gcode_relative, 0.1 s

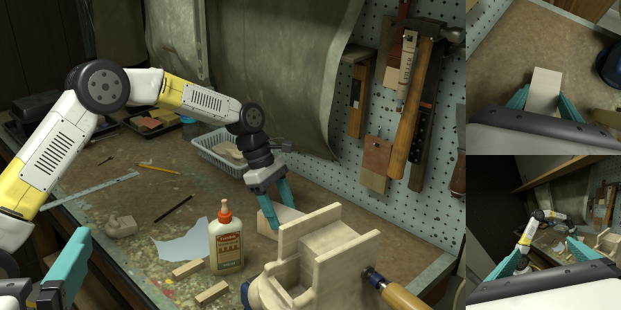R 375 -113 495, -15 95 -27, 99 15 -1, 110. L 624 526 53, 37 -24 -90, -54 -84 0, 64. Camera 597 -399 753, -9 87 -49, 100 8 -3

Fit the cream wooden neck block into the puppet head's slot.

T1 G91 G1 X0.2 Y0.3 Z0.0
T2 G91 G1 X-0.3 Y-0.5 Z9.6 A0.0 B0.0 C0.7 S53.5
